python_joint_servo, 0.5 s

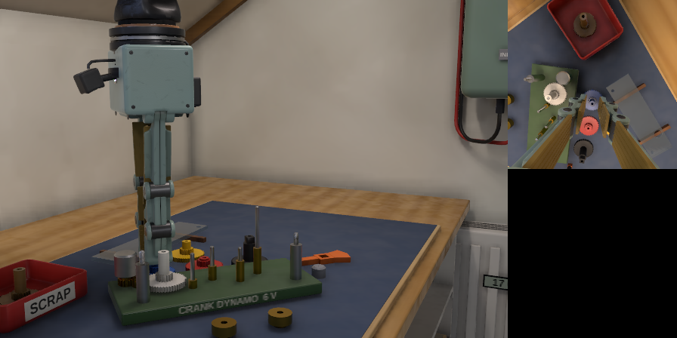R joints 8 60 71 0 50 123, 990 -133 55, -1 0 -100, 75 -66 -1, 27. Torso joints 153. Camera 570 426 259, 44 -88 -16, -89 -45 0
arm.servo_j([0.139, 1.047, 1.235, 0.002, 0.864, 2.150])
arm.gripper.move(0.027)
torso.move(0.153)

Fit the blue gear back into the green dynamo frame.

arm.servo_j([0.139, 1.053, 1.237, 0.002, 0.856, 2.150])
arm.gripper.move(0.000)
